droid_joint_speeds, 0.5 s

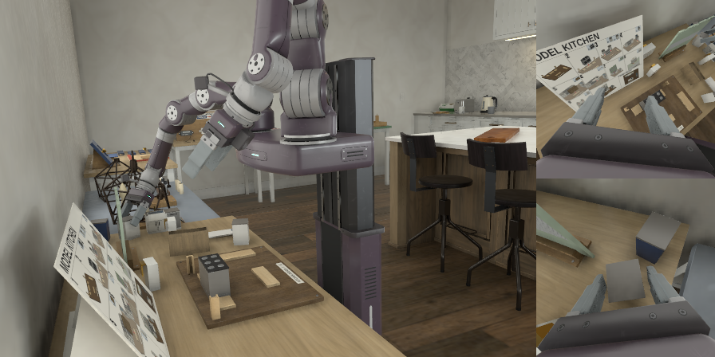R joints 56 85 11 52 60 49 45, 456 -516 864, 56 35 -76, 52 -85 -1, 72. L joints 48 -1 29 131 70 45 30, 330 266 1155, 51 -42 -75, -64 -77 0, 71. Torso joints 859. Base. Camera 496 1067 1276, -35 -92 -19, -93 36 -5

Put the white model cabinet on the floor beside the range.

[-0.02, 0.06, -0.02, -0.05, 0.00, 0.00, 0.02, 0.23, 0.00, 0.00, 0.00, 0.00, 0.00, 0.00, 0.00, 0.24, 0.000, 0.000, 0.000, 0.000]
